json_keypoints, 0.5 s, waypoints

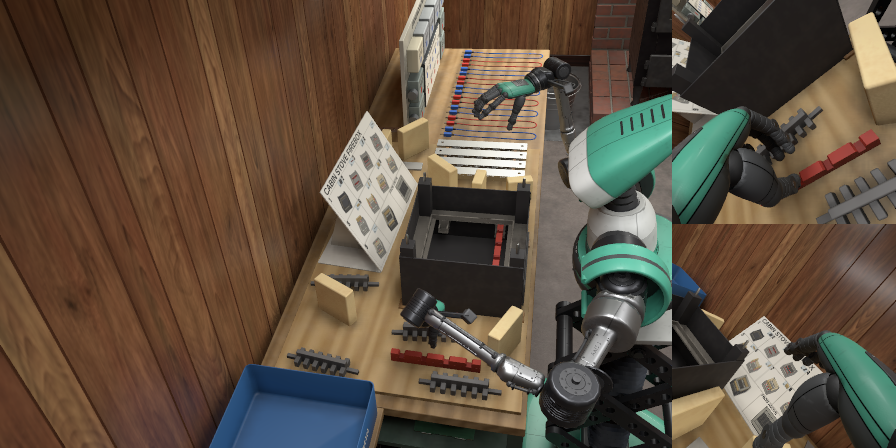R 361 -362 314, 47 33 -82, 68 46 57, 96, tips 15 -12 123, 21 106 124, 4 106 125, -13 107 122, -28 104 102. L 441 273 114, 1 3 -100, 1 100 3, 23, tips 15 -28 125, 24 -66 125, 6 -65 125, -10 -40 66, -21 -39 59. Base. Camera 258 1339 1360, 26 -73 -63, -96 -25 -11
{"right": {"points": [305.3, -402.5, 412.2, 322.2, -389.1, 280.7, 400.7, -335.8, 347.4], "thumb": [15.0, -12.1, 123.0], "index": [21.1, 105.7, 124.2], "middle": [4.0, 106.3, 125.3], "ring": [-12.5, 106.7, 121.6], "little": [-28.1, 104.4, 102.2]}, "left": {"points": [440.2, 269.5, 233.7, 441.1, 294.7, 114.4, 440.8, 252.0, 113.0], "thumb": [14.7, -27.6, 124.6], "index": [24.0, -65.7, 125.4], "middle": [6.2, -65.0, 125.1], "ring": [-10.1, -40.4, 65.8], "little": [-21.4, -38.9, 59.1]}, "base": [0.0, 0.0, 0.000]}

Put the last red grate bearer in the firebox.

{"right": {"points": [305.6, -402.3, 412.3, 322.5, -389.0, 280.8, 401.0, -335.6, 347.4], "thumb": [14.9, -12.0, 123.1], "index": [21.1, 105.6, 124.3]}, "left": {"points": [440.7, 270.2, 160.7, 441.7, 295.4, 41.5, 441.1, 252.7, 40.1], "thumb": [14.7, -27.7, 124.6], "middle": [6.3, -65.0, 125.1], "ring": [-10.2, -40.3, 65.8], "little": [-20.9, -38.9, 58.9]}, "base": [0.0, 0.2, 0.000]}
